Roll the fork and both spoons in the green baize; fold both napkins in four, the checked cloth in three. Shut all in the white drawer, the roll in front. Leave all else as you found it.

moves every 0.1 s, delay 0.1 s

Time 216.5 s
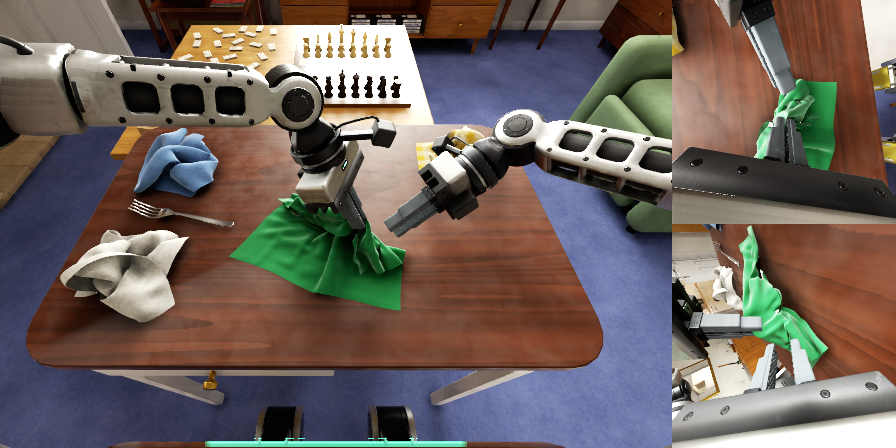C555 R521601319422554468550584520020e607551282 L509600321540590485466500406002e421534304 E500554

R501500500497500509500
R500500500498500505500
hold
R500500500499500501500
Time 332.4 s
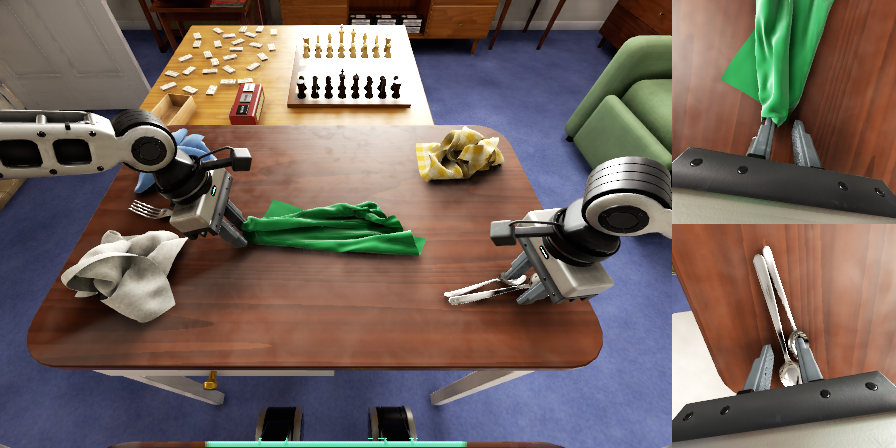C555 R570613299500600500487500599030e625533259 L459613323531595500501500400024e388533283 E500554

R499482501 L496483501500500502500
R497475503500501500500 L494478501500500504500
R494474508500502500500 L493476502500499505500
R489477514500504500500e495491516 L492478504499498505500
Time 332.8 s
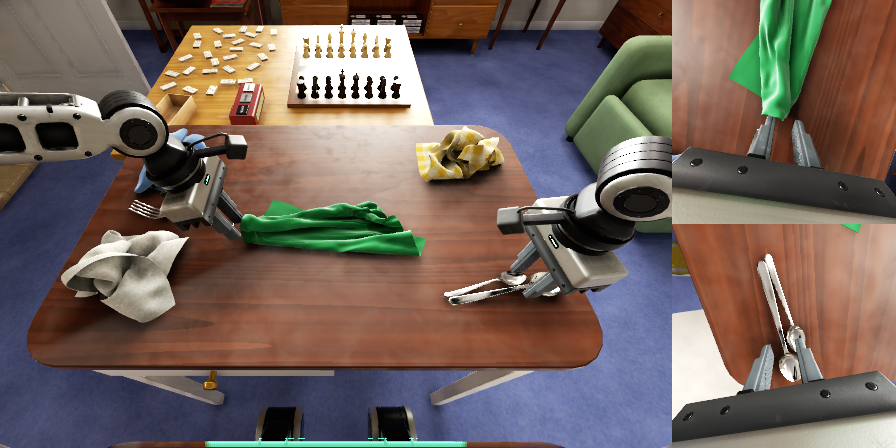C555 R569606299500600500488500599030e625531258 L457606323528596500501500400024e387530282 E500554

R483482520500506500500 L492482506499496504500
R479486524500508500500 L492486507499495504500
R477488526499508500500 L491487507499495505500e501489501
R477488526500508500500 L492487507500496505500
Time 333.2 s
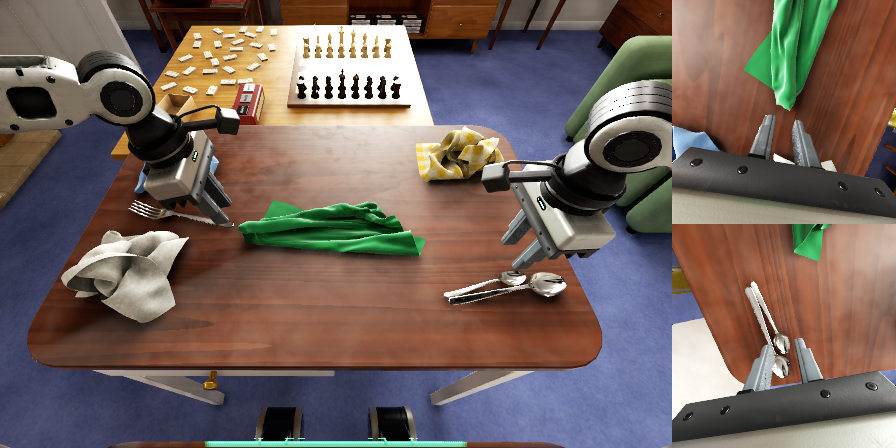C555 R563597307500600500496500600030e621528268 L453598325521598500506499400024e387526282 E500554

R477488526500508500500 L492487507500496505500
R477488526500508500500 L492487507499495505500
R478489525500508500500 L492488506499495505500
R481490522501507500500e482493520 L493489506500496504500
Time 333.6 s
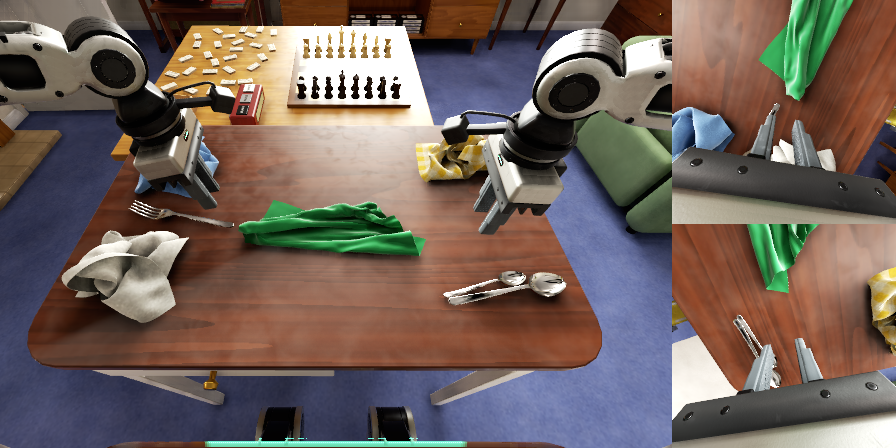C554 R553592319500600499509500600030e613527281 L450593329514599501513499401024e388522283 E500554

R486492516501505500500e486494514 L495492504500497503500
R492495510500503500500e492497508 L497495502
R497498505e496499504 L499497501500499501500
R499500501 L499499501
